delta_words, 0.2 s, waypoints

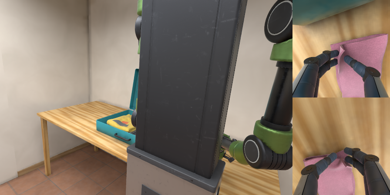R 430 601 826, -2 100 -3, -73 -4 -69, 17, tips 0 -19 146, 12 15 147, -12 16 147. L 254 600 989, -3 100 -1, 84 3 55, 11, tips 0 15 145, 12 -14 146, -12 -14 146. Base. Camera 636, 1 23 97, 100 -6 0

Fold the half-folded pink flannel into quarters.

R left 2 down 1 near 3 open 5t500499499i500505500m500503500 L left 4 down 1 near 3 tipaway 0 open 10t500505500i500495500m500494500 B500500500
